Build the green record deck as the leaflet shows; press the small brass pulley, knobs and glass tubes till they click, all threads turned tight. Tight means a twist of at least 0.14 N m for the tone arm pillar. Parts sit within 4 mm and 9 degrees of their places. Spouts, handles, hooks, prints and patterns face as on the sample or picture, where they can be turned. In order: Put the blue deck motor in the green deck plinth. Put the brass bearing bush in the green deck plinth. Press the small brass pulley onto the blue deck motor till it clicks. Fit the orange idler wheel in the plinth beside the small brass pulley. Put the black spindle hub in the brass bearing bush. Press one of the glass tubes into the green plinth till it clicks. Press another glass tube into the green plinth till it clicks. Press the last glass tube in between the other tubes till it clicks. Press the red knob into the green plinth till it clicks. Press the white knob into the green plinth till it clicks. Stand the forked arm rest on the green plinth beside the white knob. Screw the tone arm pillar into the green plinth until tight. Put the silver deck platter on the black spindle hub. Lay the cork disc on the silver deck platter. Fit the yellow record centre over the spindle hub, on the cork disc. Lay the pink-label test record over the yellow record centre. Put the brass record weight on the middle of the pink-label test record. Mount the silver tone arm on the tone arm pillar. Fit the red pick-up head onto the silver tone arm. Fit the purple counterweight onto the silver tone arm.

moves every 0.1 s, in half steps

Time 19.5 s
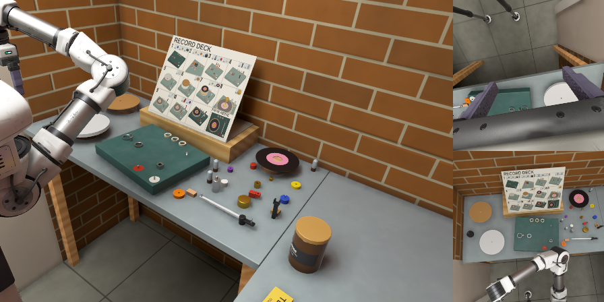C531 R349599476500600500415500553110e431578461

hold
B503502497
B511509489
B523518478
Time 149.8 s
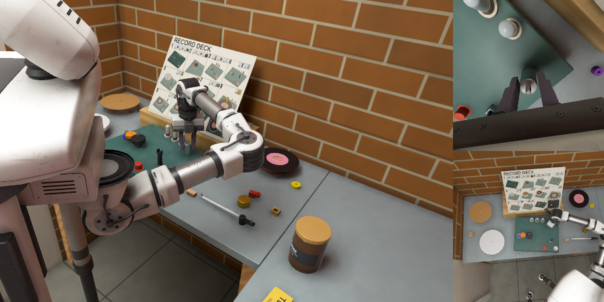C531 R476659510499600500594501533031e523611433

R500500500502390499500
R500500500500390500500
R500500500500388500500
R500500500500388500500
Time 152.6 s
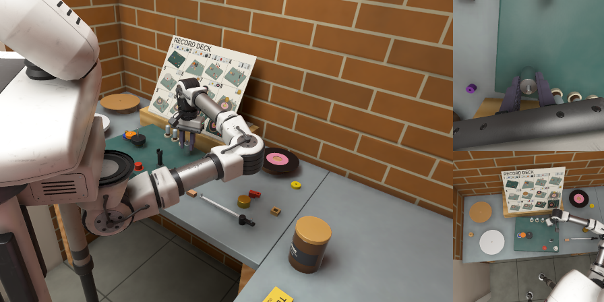C531 R476659510499600500407499537025e523613433

R500500500498612501500
R500500500498612501500
R500500500498610501500
R500500500498610501500
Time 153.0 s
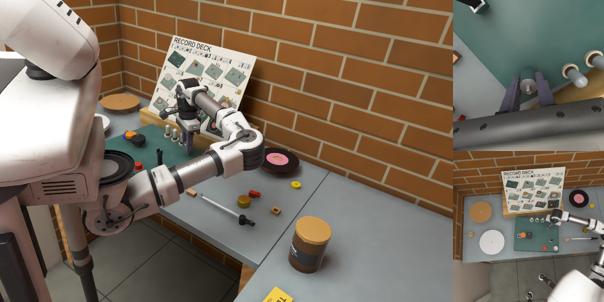C531 R476659510500600500459499591025e522609432

R500500500498610501500
R500500500498612501500
R500500500500612503500e499492498
R500500500500612503500
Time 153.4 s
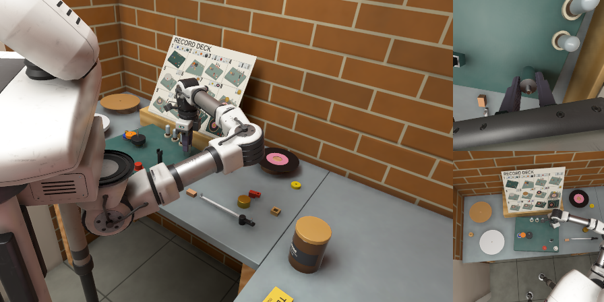C531 R476659510500600500536500593025e522605431

R500500500500610503500
R500500500500610503500
R500500500500610503500
R500500500501612502500
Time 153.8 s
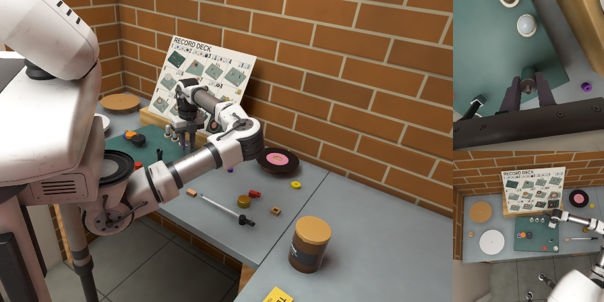C531 R476659510500600500591500542025e521601431

R500500500501612502500
R501500502500612503500e496484495
R501500502501610502500e497490497
R501500502501610502500e504508499
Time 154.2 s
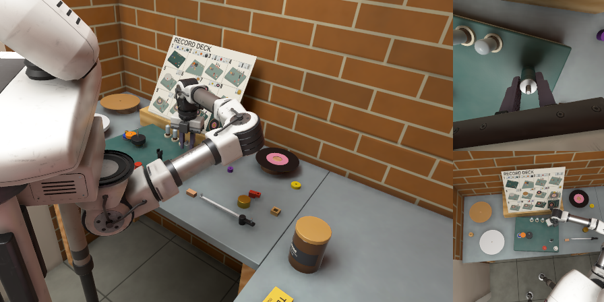C531 R476659510500600500594500466025e520597430

R501500502501610502500e504510499
R501500502501612502500
R501500502501612502500e502502499
R503500500501612502500e504508499
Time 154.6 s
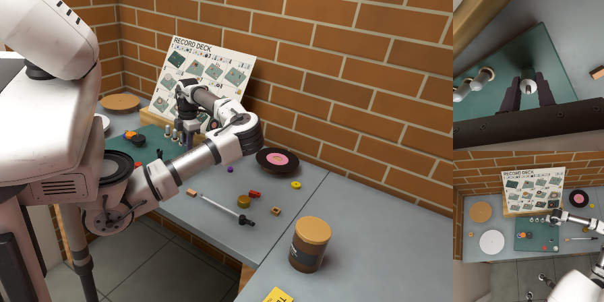C531 R476659510500600500543500410025e520597430

R503500500501610502500
R503500500501610502500e503506497
R503500500501612502500e503506497
R503500500501612502500
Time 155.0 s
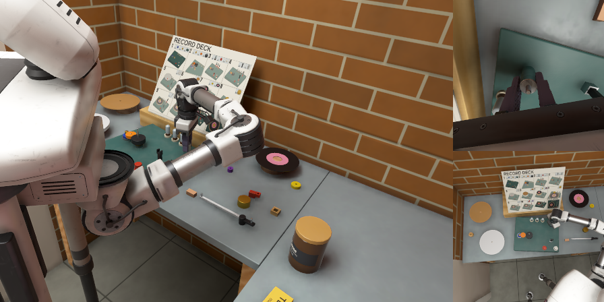C531 R476659510500600500468500405025e520598431

R503500500501608502500
R503500500501576502500
R502500499500536500500
hold
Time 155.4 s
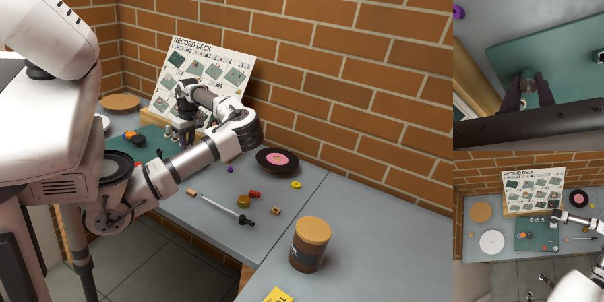C531 R476659510500600500430500428025e519594430

hold
R502500499500498500510
R502500499500498500506
hold
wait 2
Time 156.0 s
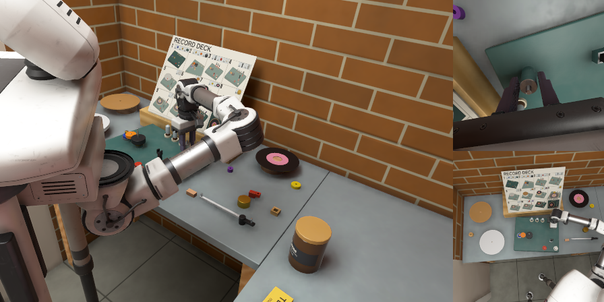C531 R476659510500600500430500428035e519594430

hold
R500500500500496500500
R500500500500464500500
R500500500500422500500
